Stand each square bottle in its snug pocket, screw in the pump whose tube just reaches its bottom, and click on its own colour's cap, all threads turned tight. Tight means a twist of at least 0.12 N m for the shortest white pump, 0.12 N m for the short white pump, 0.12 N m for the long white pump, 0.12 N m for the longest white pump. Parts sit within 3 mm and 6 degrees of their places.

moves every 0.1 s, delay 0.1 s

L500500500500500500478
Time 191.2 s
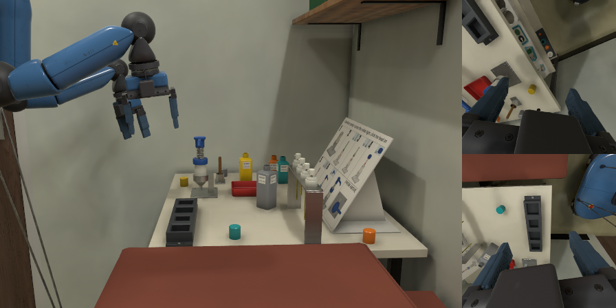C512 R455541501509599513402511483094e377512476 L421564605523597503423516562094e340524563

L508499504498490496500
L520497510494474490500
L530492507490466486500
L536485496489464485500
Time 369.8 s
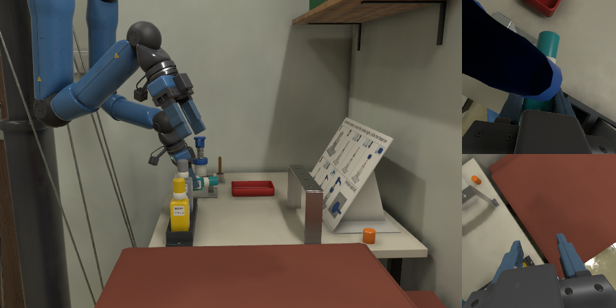C512 R481539476546587480461499408056e390529515 L469602587535593514538500408044e387528626

hold
L500499500
L499492495500504500500
L497480488500512500500
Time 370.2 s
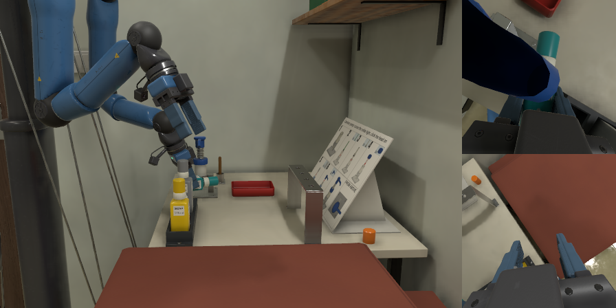C512 R481539476546587480461499408056e390529515 L469601587535593514537500407044e387528626

L496469482500518500500
L496464479500519500500
L496463477500518500500
L497463476500519500500
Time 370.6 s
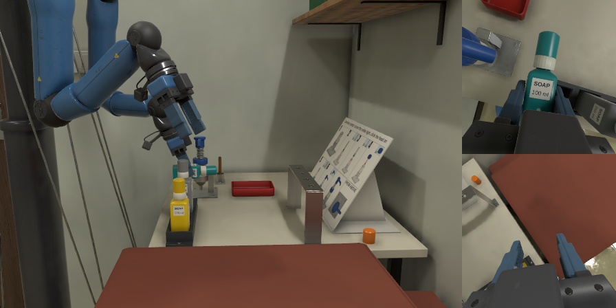C512 R481539476546587480461499408056e390529515 L467587578537593504512500401044e386528628

L500463475500519500500
L504464474500518500500
L509467473500518500500
L515470472500519500500
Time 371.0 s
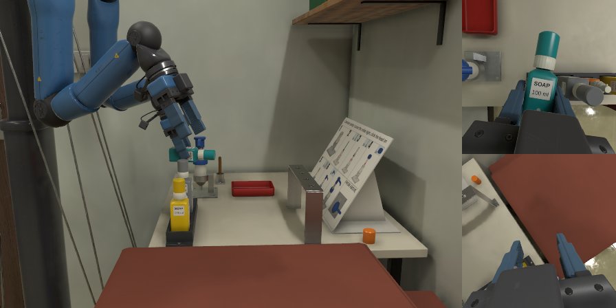C512 R481539476546587480461499408056e390529515 L469569565537593492479500402044e390529625

L522476471500519500500
L528483472500519500500
L533493475500518500500
L535503478500518500500
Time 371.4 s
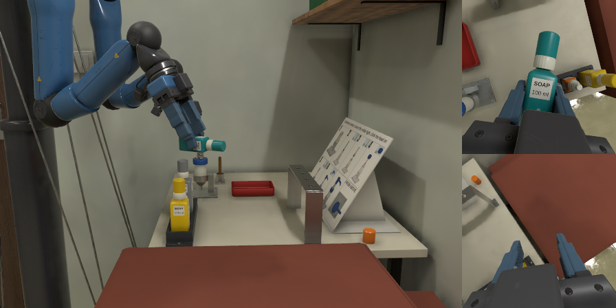C512 R481539476546587480461499408056e390529515 L481562553533593482452500412044e403529614

L533514480500519500500
L528524483500519500500
L521533488499518499500
L514539491499518499500
